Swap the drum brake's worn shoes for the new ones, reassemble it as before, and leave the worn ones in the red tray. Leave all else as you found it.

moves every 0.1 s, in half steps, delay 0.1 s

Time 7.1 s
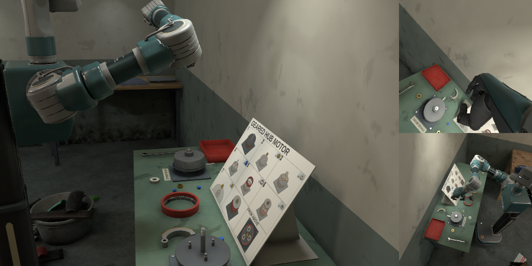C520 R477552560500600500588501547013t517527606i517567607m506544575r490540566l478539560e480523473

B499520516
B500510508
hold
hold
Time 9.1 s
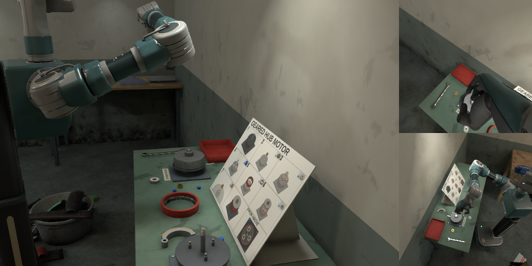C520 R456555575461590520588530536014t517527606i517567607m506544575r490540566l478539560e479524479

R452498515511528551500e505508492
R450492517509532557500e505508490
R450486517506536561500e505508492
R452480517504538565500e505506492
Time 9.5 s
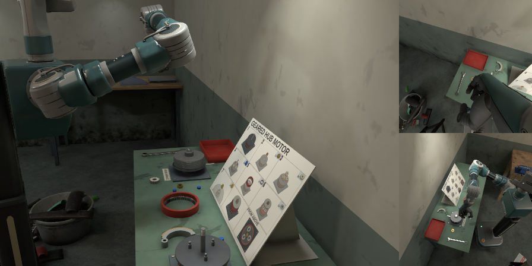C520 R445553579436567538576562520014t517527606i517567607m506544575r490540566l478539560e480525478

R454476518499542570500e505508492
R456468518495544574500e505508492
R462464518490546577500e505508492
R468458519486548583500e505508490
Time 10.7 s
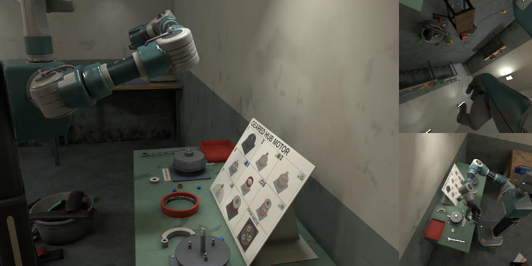C520 R438524594483498598407535485014t517527606i517567607m506544575r490540566l478539560e482529471

R541466516452534618500
R549470515452532622500
R557472514454532626500
R563478512458538621500
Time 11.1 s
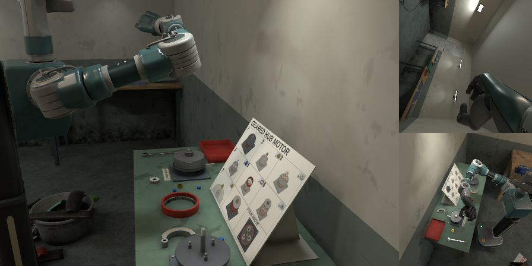C520 R449518597498527596416447513014t517527606i517567607m506544575r490540566l478539560e483531469

R564486504464544601500
R559498492471550570500
R552514479472552543500e488462463
R547526468471552531500
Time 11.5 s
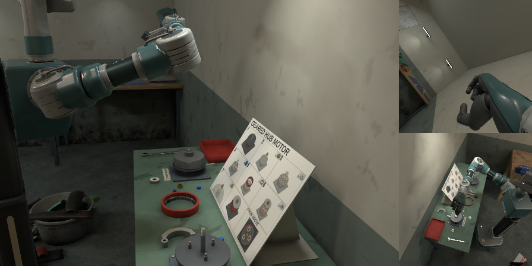C520 R464517596503550587477416549014t517527606i517567607m506544575r490540566l478539560e481524462

R546542456465552525500
R547556448463552527500e483464466
R546572442460552534500e488478475
R544592440458554544500
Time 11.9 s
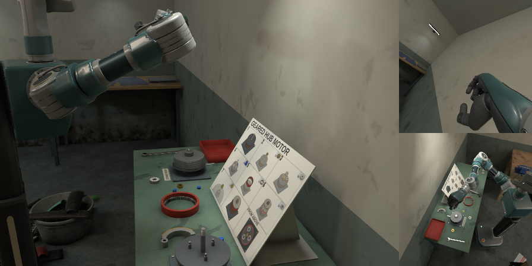C520 R476528585519572566518431570014t517527606i517567607m506544575r490540566l478539560e478518454

R538610439457558554500
R526624440456560564500
R512632439455562568500
R498632434453566566500
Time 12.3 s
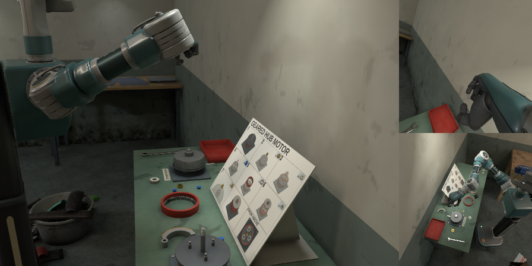C520 R483554570503594534570474567014t517527606i517567607m506544575r490540566l478539560e479518456

R486626434452568560500
R479618444453570552500
R482604460458570536500
R488590479466564519500e506528565
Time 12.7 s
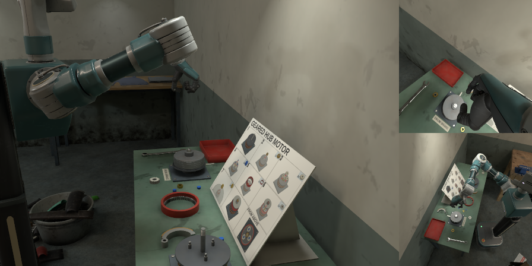C520 R480581556472596508594526522014t517527606i517567607m506544575r490540566l478539560e480522465

R495578493475558506500
R500568502482552496500
R504558504485546490500
R504552504487542489500
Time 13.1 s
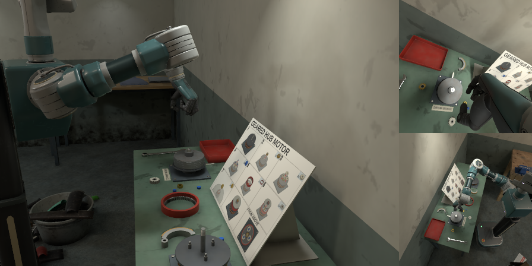C520 R479597554471596504593529477014t517527606i517567607m506544575r490540566l478539560e480527478

R502548502489538487500
R502542502492534483500
R502536500492530483500
R500532500493528485500
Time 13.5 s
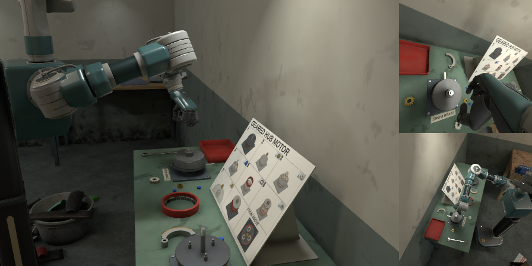C520 R481607554482598503585517450014t517527606i517567607m506544575r490540566l478539560e479531488

R500526500495524485500
R500522500495520485500
R498518500495516487500
R500516500497514488500
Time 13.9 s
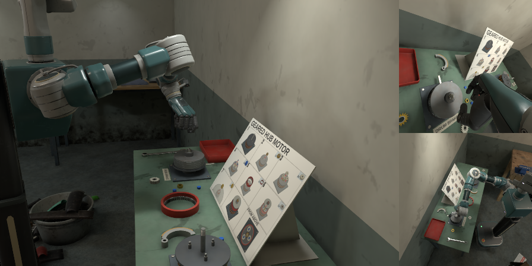C520 R482613554493600501576506435014t517527606i517567607m506544575r490540566l478539560e477534494

R498512500499512490500
R498508500499508494500
R498504500498506496500
R498502500
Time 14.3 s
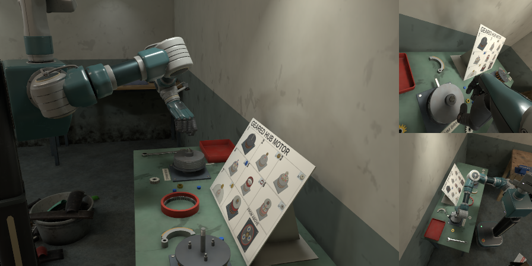C520 R482616554499600500571501429014t517527606i517567607m506544575r490540566l478539560e476535497

hold
hold
R500504500500482500500
R506510499500464500500
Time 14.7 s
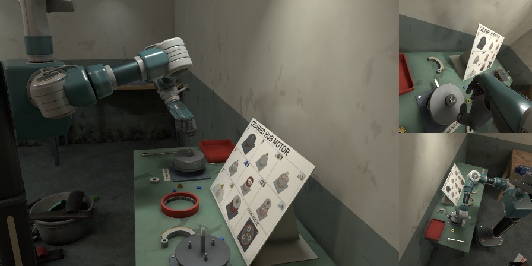C520 R483616554500600500571500430014t517527606i517567607m506544575r490540566l478539560e476535496

R511514495500454498500e508490477
R511518495500452498500e515506471
R504536496500468500500e520536476
R500554500500486500500e519560488
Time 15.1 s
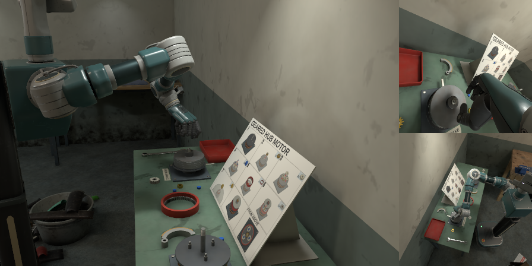C520 R485620553500600500590500457014t517527606i517567607m506544575r490540566l478539560e479537491

R498552502e512558497
R498540502e506542501
R498532500
R496526500t500503500i500498500
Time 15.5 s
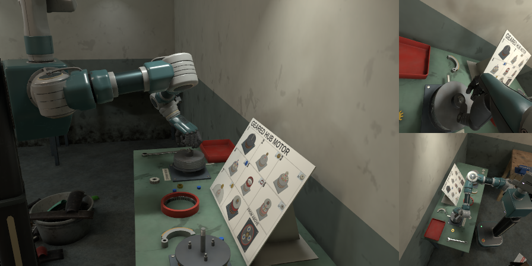C520 R485630553500600500591500459014t517527606i517567607m506544575r490540566l478539560e481547491

R496514500t500505500i500495500
hold
Ri500496500
Ri500496500
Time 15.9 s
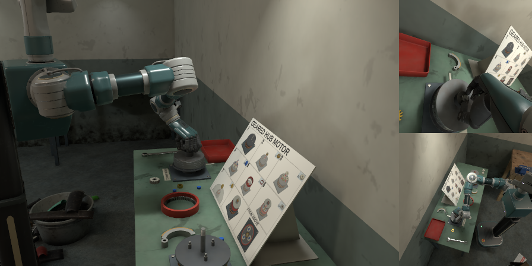C520 R485633553500600500591500459007t517532606i518563607m506544575r490540566l478539560e481548491

Rt500501500i500496500
Rt500499500i500500501
Rt501505497i501495497m500500498r500500499l501500499
Rt501512494i502489494m500500497r500500497l501500497
Rt502517491i503484490m500500497
R496500502500496500500t502515492i503485491m500500497r500500497l501500497
R498500502500482500500t502517492i503483491m500500497r500500497
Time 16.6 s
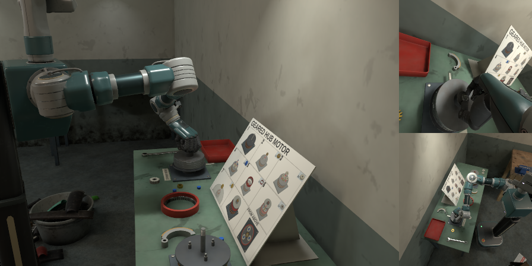C520 R485633552500600500591500459004t518533605i520561607m506544571r490540563l479539557e481548491

R500500504500466500500m500500497r500500497l500500498
R500500502500454500500t501516491m500500497r500500497l500500498
R498500500500446502500m500500497r500500497l500500498e512484461
R498502502500442502500
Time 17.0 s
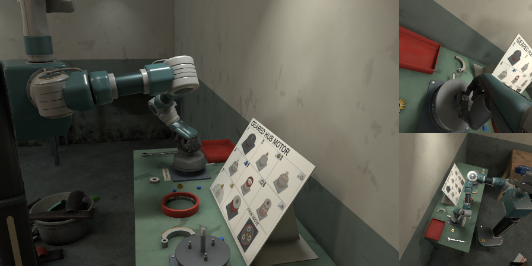C520 R486633553500600500599500485004t518534606i518561608m506544567r491540560l479539554e483546485

R496502502500440500500m500500497r500501498l500501498e510484457
R496502502500440500500
R494502501500446500500
R494502501500466500500t502515491m500501498r499501499l500501499
